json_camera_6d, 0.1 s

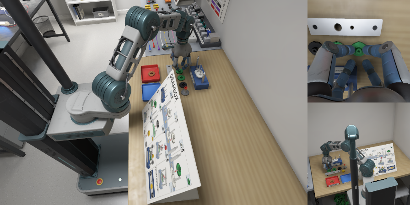R 159 -221 979, 5 61 79, 64 -63 44, 31, tips 0 -25 157, 25 0 157, 0 25 157, -25 0 157. Base. Camera 1553, -5 -60 -80
{"arm": {"position": [0.159, -0.221, 0.979], "rotation": [-0.767, -0.484, 0.421, 0.640, -0.630, 0.441], "gripper": 0.031, "thumb": [0.000, -0.025, 0.157], "index": [0.025, 0.000, 0.157], "middle": [0.000, 0.025, 0.157], "ring": [-0.025, 0.000, 0.157]}, "base": [0.000, 0.000, 0.000]}

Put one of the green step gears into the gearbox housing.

{"arm": {"position": [0.158, -0.219, 0.984], "rotation": [-0.767, -0.485, 0.419, 0.639, -0.632, 0.438], "gripper": 0.031, "thumb": [0.000, -0.025, 0.158], "index": [0.025, 0.000, 0.157], "middle": [0.000, 0.026, 0.158], "ring": [-0.025, 0.000, 0.157]}, "base": [0.000, 0.000, 0.000]}
